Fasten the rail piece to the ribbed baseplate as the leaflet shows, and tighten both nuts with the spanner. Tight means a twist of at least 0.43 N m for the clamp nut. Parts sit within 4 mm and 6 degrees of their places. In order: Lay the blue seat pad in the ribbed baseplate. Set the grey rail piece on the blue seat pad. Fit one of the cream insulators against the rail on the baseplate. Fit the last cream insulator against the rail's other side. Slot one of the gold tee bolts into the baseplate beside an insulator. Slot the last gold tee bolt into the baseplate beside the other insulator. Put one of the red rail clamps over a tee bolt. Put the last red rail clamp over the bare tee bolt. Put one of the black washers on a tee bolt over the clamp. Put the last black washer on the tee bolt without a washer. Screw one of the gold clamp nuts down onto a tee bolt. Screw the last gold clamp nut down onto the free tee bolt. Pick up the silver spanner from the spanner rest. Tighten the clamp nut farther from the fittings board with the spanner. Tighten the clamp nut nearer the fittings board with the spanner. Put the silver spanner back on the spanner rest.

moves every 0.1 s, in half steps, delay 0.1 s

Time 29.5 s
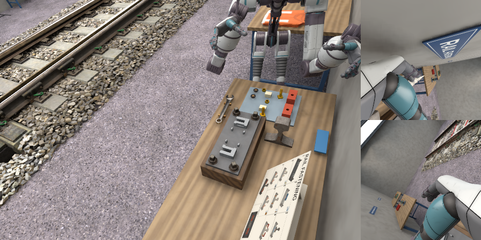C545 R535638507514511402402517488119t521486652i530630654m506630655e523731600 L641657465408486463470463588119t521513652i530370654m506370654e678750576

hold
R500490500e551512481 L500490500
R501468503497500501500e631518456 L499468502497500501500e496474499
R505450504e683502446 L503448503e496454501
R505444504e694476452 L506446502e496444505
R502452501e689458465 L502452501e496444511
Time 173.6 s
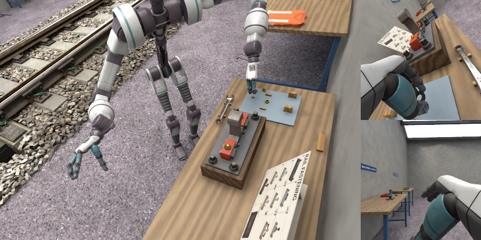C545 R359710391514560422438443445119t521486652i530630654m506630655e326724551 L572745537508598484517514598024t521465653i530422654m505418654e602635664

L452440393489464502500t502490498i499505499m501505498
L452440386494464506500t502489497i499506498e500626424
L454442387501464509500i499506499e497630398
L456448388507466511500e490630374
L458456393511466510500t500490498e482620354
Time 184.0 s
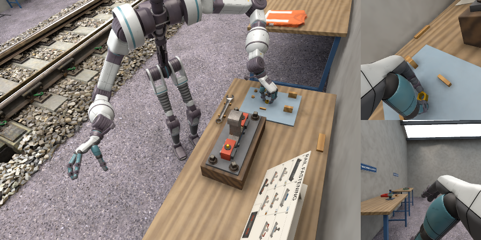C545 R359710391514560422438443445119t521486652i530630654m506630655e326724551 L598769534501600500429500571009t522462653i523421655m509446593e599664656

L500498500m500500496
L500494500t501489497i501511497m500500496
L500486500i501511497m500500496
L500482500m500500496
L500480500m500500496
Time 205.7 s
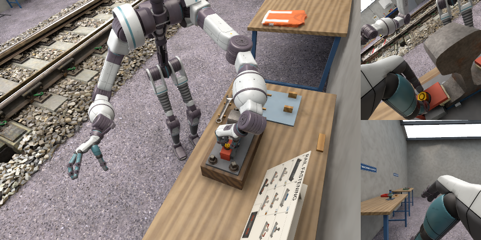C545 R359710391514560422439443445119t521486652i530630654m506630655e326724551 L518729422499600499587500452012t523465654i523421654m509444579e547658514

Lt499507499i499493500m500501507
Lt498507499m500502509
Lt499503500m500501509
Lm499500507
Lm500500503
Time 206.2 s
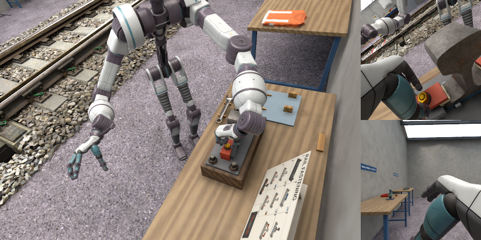C545 R359710391514560422438443445119t521486652i530630654m506630655e326724551 L518729423500600499588500452022t522472653i522413654m509446588e547658514

Lt499499500m500500503
Lm500500502
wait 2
L500502500500458500500e554508533
L500502500500416500500
L506500502499400502500
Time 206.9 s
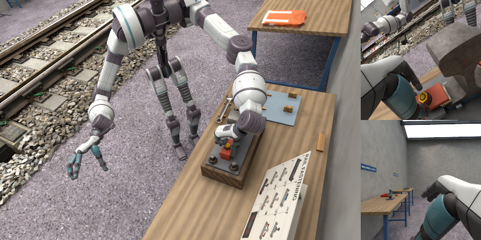C545 R358710390514560422438443445119t521486652i530630654m506630655e326724551 L517729422501600500593499462022t521472653i522413654m509446593e551658516

L504498501499400502500e606514587
L503496499497406503500e594492578
L499496497497414503500e581452561
L498496499497422503500e562416540
L502500501497434503500e544418526
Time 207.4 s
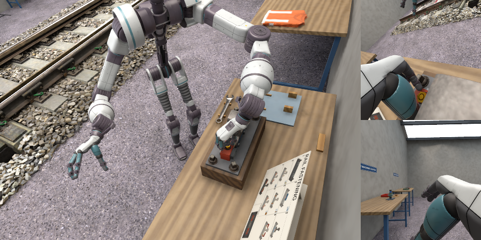C545 R359710391514560422439443445119t521486652i530630654m506630655e326724551 L518729422502600501588498547022t521472653i522413654m509446593e576656535

L504500501497442503500
L501504503499446502500
L502498501497448501500
L500498500497450501500e505468504
L499500502500450500500
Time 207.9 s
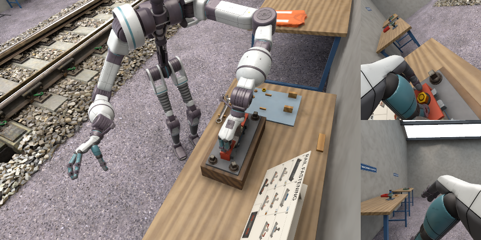C545 R359710391514560422438443445119t521486652i530630654m506630655e326724550 L518729422500600500550500587022t521472653i522413654m509446593e583639539

L500498500500450500500
L500502500500446500500
L502502501501438498500
L501500498499432497500e484518484
L500498500498422499500
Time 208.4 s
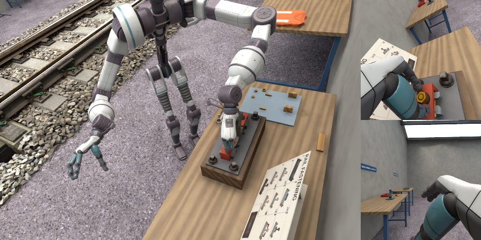C545 R359710391514560422439443445119t521486652i530630654m506630655e326724551 L519729422500600500502500600022t521472653i522413654m509446593e582639539

L502500501501408498500e459522459
L500500500501400498500
L497500501501398498500e428522438
L499504504503396499500
L499500502503396497500e414528437
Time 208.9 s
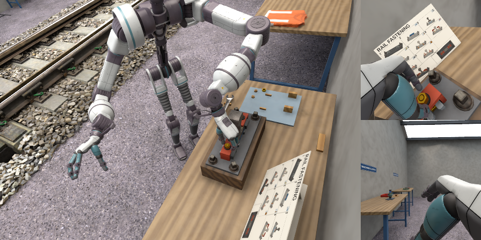C545 R359710391514560422438443445119t521486652i530630654m506630655e326724550 L519729422499600499426500568022t521472653i522413654m509446593e571645528

L498506506505420498500t500497500i500502500
L497500503503460497500t500496500i500504500
hold
Lt500497500i500504500
Lt500497500i500504500
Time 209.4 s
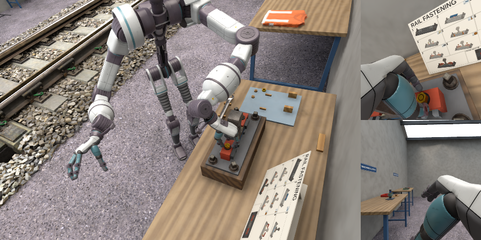C545 R358710390514560422438443445119t521486652i530630654m506630655e326724550 L519729423500600499402500518017t521468653i523416655m509446593e558650519

Lt500497500i500504500
Lt500497500i501504500
Lt500497500i501504500
Lt500501500i500504500
Li500504500
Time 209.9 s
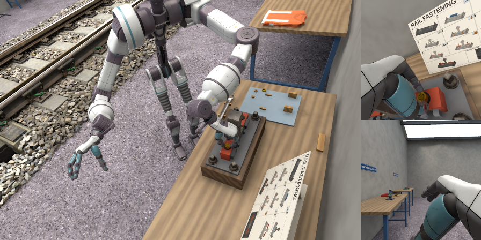C545 R358710391514560422438443445119t521486652i530630654m506630655e326724551 L519729423500600500402500518011t521465653i524422655m509446593e558650519

Lt500497499i500502499
Lt501489498i501508497m500500497
Lt501482496i502514495m500501496
Lt502482495i503517494
L501498498500522500500m500500496
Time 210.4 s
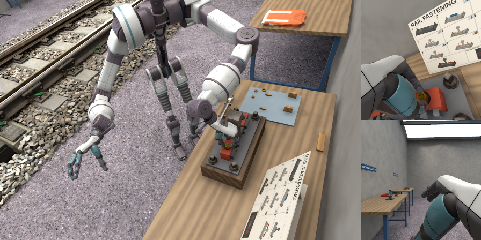C545 R358710391514560422438443445119t521486652i530630654m506630655e326724551 L519729423500600500402500518007t521463653i524424654m509446590e558650519

L501500498500564500500m500500496e550474532
L501500498500592500500m500500496
L501498498499602502500m500500496e577468558
L501500498499604502500
L499500497499604502500m500500496e566474561
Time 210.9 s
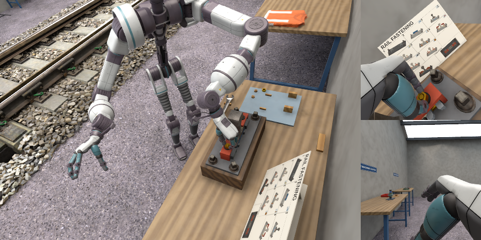C545 R359710391514560422439443445119t521486652i530630654m506630655e326724551 L519729422501600501435500576007t522463653i524424654m509446584e570645527

L497498497499598504500
L497500497499586504500t499483496i503517495m500499497e536470536
L496500499499578504500e521458518
L496500499499568504500
L496500499501556503500t496483495i503518494m500499499
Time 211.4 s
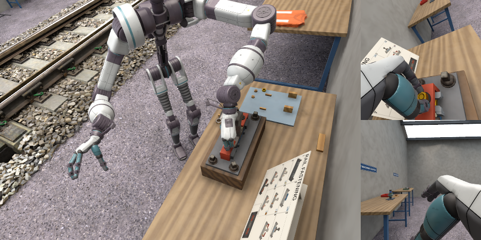C545 R359710391514560422439443445119t521486652i530630654m506630655e326724551 L519729422502600500511500599008t526463653i524423655m509445580e582636538

L498500499501550503500
L503500499499548502500
L506500496499548502500
L506500496500548500500e496536499
L506500496500550500500t494482494i502513495
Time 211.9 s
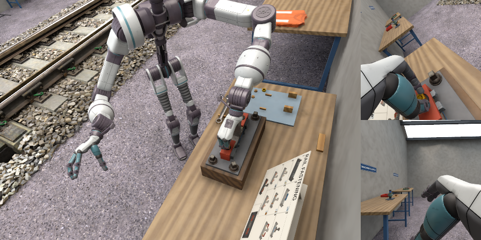C545 R358710391514560422438443445119t521486652i530630654m506630655e326724551 L517729422500600500555500584007t527463653i524427654m509445579e582636538

L504500495500552500500e489578501
L506500496500556500500e476598496
L508500494502568501500t489483494e456598481
L506500494502578501500e438566458
L506502494501588498500t492484495e423528434
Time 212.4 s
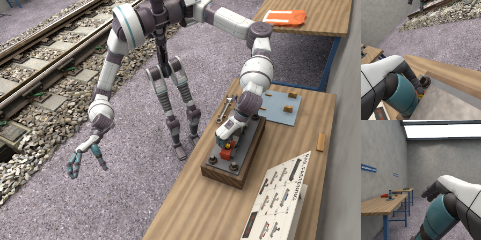C545 R358709391514560421438443445119t521486652i530630654m506630655e326724550 L517729423500600499590500543004t531461652i524428653m509445579e577656537

L506500489501596498500e406498417
L503502491503600499500e387486404
L501500492503602497500t494490497i502512496e372478404
L498498493501574496500t494497499i501506498e397478429
L498498493503532497500t496504501i500501500
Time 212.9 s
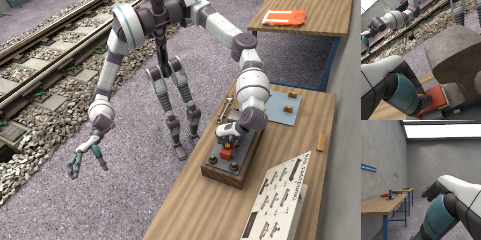C545 R359710391514560422438443445119t521486652i530630654m506630655e326724550 L517729423499600498591501458000t538454650i524427653m509445579e554658518

Li500499500
Lt493505502
Lt493505501i500500499
Lt493505501i500500499
Lt491510502i499495500m500500502
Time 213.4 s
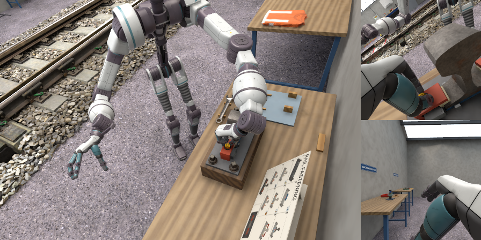C545 R359710391514560422439443445119t521486652i530630654m506630655e326724551 L518729423499600499588500452003t539458651i524424653m509445579e547656514

Lt485515502i499490501
Lt482515501i498489501m500501508
Lt486509500i499493501m500500507
Lt496501500m500500508
Lm500500507
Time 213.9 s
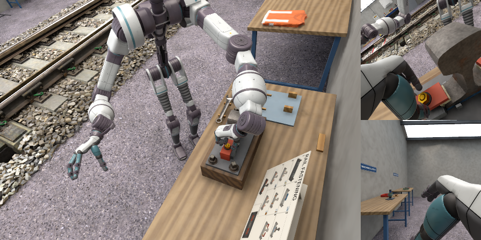C545 R358710391514560422438443445119t521486652i530630654m506630655e326724551 L517729422500600500588500452025t519475653i522413655m509445586e547656513

Lt502497500m500501505
Lm500500503
hold
hold
L497494501
L495488502
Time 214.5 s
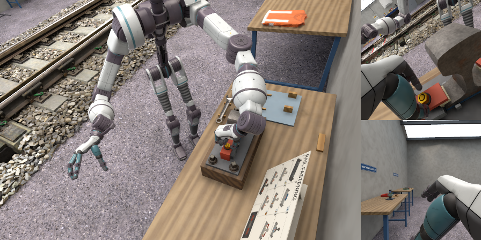C545 R359710391514560422438443445119t521486652i530630654m506630655e326724551 L517729423500600500588500452023t521472653i522412655m509446593e547656514

L485474507497496501500
L471464518497492501500
L452456534496486501500
L435452550494480500500e580492550
L429454567491478501500e589492562
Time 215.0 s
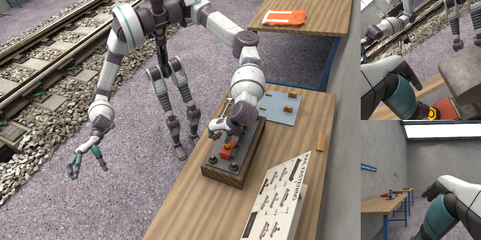C545 R359710391514560422439443445119t521486652i530630654m506630655e326724551 L509721428501600497591498459023t521472653i522412655m509446593e556655519

L429456579490476505500e586496569
L442464595487472506500e590502583
L465470609485470506500e595500600
L500488618485470507500e600506621
L533500621484472509500e598510639
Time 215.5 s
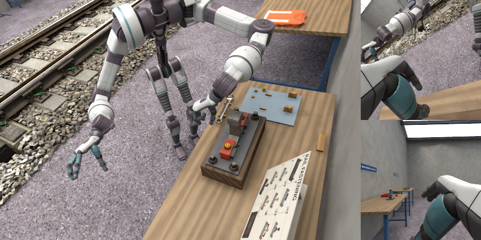C545 R358710391514560422439443445119t521486652i530630654m506630655e326724551 L494711451502599485599495483023t521472653i522412655m509446593e580653539

L559514617486472510500e593512654
L578524611489470509500e581510665
L586532607490470509500e568510671
L590532602490472509500e553504672
L590536601495472509500e538498669
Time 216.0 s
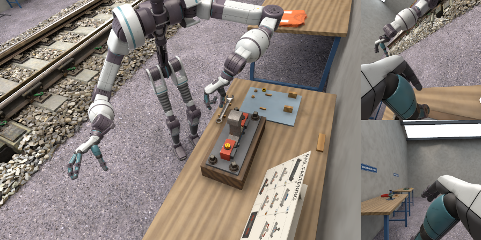C545 R359710391514560422439443445119t521486652i530630654m506630655e326724551 L513716481501596472599502511022t521472653i522412655m509446593e603655580

L590536596497472509500e525488663
L591540592499472508500e515480655
L594544591503472510500e504476645
L594542589506472508500e497468634
L592546589508472509500e491464619
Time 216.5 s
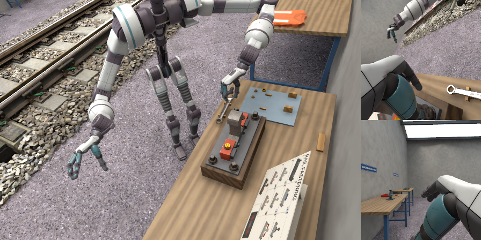C545 R359710391514560421439443445119t521486652i530630654m506630655e326724551 L538726507501596471592510537022t521472653i522412655m509446593e609651624

L591548586510472508500
L594546585513472506500
L594548583513472506500
L594548583515470505500
L595550581515470505500
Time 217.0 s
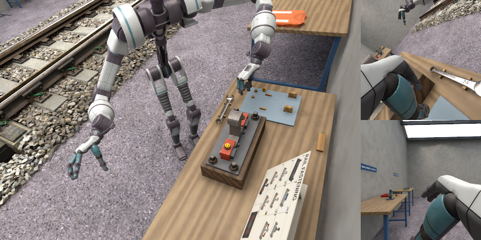C545 R359710391514560422439443445119t521486652i530630654m506630655e326724551 L563739531500598481578512561022t521472653i522412655m509446593e606641652

L595550581515470505500
L596552579514472503500
L596552579515472501500
L589550573513472500500
L579544565511474499500
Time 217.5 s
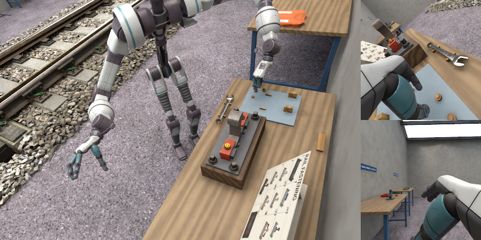C545 R359710391514560422439443445119t521486652i530630654m506630655e326724551 L589753553500600494558505582022t521472653i522412655m509446593e601633665

L559534550508482501500
L540522533506488500500
L522512516
hold
L500500500
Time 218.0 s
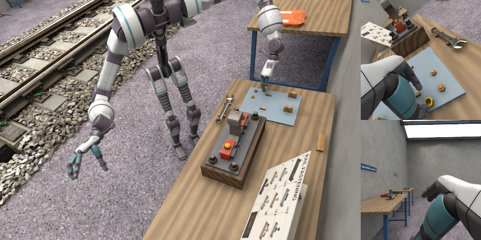C545 R359710391514560422439443445119t521486652i530630654m506630655e326724550 L601760563500600500547500588022t521472653i522412655m509446593e600631668

hold
hold
L500504500
L500508500501498498500
L499518502
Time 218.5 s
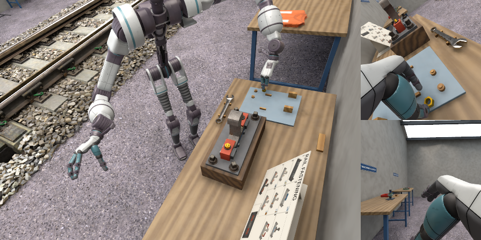C545 R359710391514560422438443445119t521486652i530630654m506630655e326724550 L601760563500600500547500588022t521472653i522412655m509446593e600631668

L499526502
L501532503
L499532502
L499524502
L500514500
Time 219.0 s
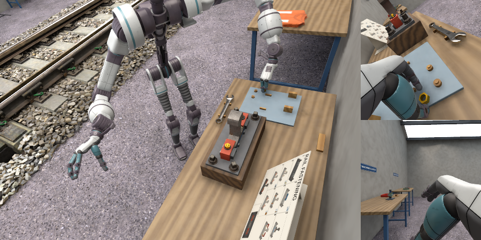C545 R359710391514560422438443445119t521486652i530630654m506630655e326724551 L601767564501600500546500589022t521472653i522412655m509446593e601635665

L500506500
R500500500
hold
Lt500499500i500502500
Lt500496500i500505500
hold
Li500505500
